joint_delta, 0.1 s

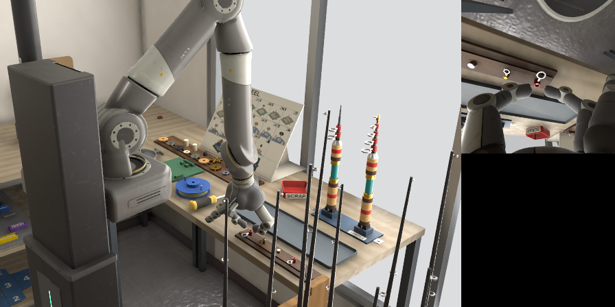R joints 18 37 -8 142 -48 -20 -67, 409 -124 30, 25 5 -97, -20 98 0, 21, tips 0 -24 158, 30 125 157, 0 21 160, -30 124 157. Torso joints 796. Base. Camera -612 -1038 856, 66 64 -39, 70 -71 1

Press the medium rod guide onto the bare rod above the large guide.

R488515490497522485490500t500499500i500500500m500500500r500500501 B500500500
